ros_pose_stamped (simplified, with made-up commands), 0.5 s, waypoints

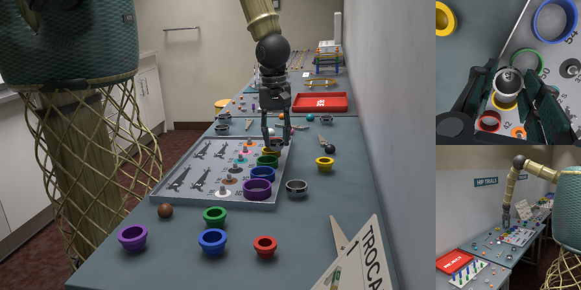R 736 -209 89, 0 0 -100, -97 -25 0, 38. Base. Camera 919 -1125 431, -34 87 -35, 94 33 -9
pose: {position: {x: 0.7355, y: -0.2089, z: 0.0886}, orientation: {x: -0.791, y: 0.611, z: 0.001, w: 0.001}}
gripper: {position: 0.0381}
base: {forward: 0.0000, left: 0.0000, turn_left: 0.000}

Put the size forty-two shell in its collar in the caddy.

pose: {position: {x: 0.7084, y: -0.0954, z: 0.0826}, orientation: {x: -0.792, y: 0.611, z: 0.001, w: 0.001}}
gripper: {position: 0.0286}
base: {forward: 0.0002, left: 0.0000, turn_left: 0.000}
